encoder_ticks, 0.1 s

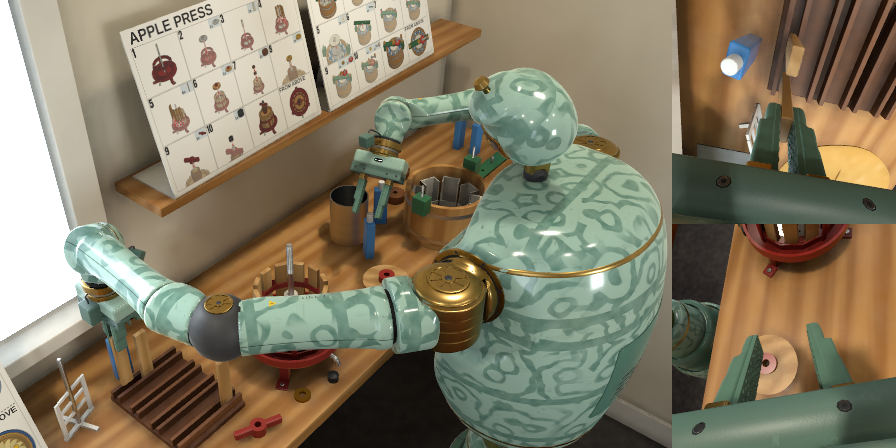R joints 91 46 -87 103 -82 75 -77, 442 -86 184, -17 64 -75, 96 27 1, 41. L joints 95 51 -89 56 -125 107 -119, 570 470 148, 1 0 -100, -100 -1 -1, 9. Torso joints 348. Base. Camera -287 916 1057, 51 -63 -59, -77 -63 1
3079,2569,1058,3224,1112,2900,1170,41,3127,2631,1033,2691,626,3271,697,9,348,0,0,2048

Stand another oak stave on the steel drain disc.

3079,2569,1058,3225,1112,2900,1170,41,3164,2697,1025,2841,614,3315,727,0,348,0,0,2048
